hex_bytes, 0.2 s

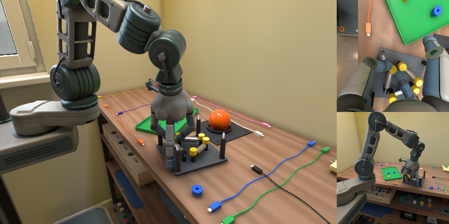R 6 295 518, 3 97 24, 99 0 -12, 11, tips 0 -14 155, 98 0 155, 0 16 155, -98 0 156. Base. Camera 345, -1 38 92, 100 3 0

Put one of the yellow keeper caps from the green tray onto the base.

800800800800800800FFF8006F68BF80080080080098596A800800800800800800
